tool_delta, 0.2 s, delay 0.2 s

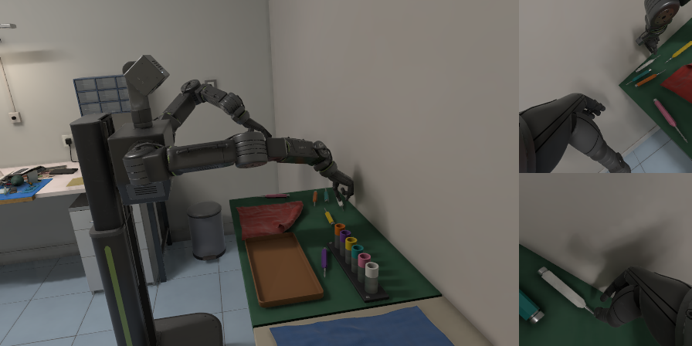R 263 520 1185, 0 100 0, 100 0 -6, 4, tips 13 27 104, 13 51 105, 5 37 62, -8 34 55, -18 33 50. L -31 369 1433, 0 100 0, -99 0 -15, 81, tips 13 10 103, 18 -89 104, 3 -90 105, -11 -90 102, -24 -88 86. Base. Camera 564, -2 32 95, 100 7 0

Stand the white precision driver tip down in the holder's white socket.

R517499504500500500509t500494500i500505500m500500501r500501500l500500500 L500500500 B500500500
